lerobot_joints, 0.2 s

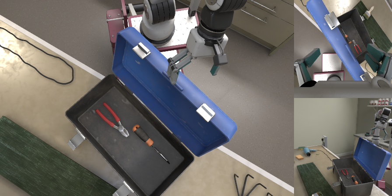R joints -8 -12 1 97 -15 74 -173, 587 4 1442, 39 -20 -90, 3 -97 23, 120. Torso joints 505. Camera 792 -175 2097, -24 6 -97, 18 98 2
{"j1.pos": -8.5, "j2.pos": -11.8, "j3.pos": 1.1, "j4.pos": 96.8, "j5.pos": -15.3, "j6.pos": 74.3, "j7.pos": -173.3, "grip.pos": 100, "t1.pos": 505.5}

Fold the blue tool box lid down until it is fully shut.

{"j1.pos": -24.5, "j2.pos": -11.8, "j3.pos": -12.0, "j4.pos": 97.3, "j5.pos": -17.0, "j6.pos": 73.8, "j7.pos": -173.2, "grip.pos": 100, "t1.pos": 505.6}
